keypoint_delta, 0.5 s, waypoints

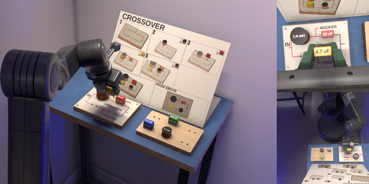R -50 830 1080, 22 89 40, 88 -1 -48, 31. Base. Camera 935, 3 61 79, 100 -5 0

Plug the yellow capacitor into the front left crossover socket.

R440536515527499484472500513 B500500500
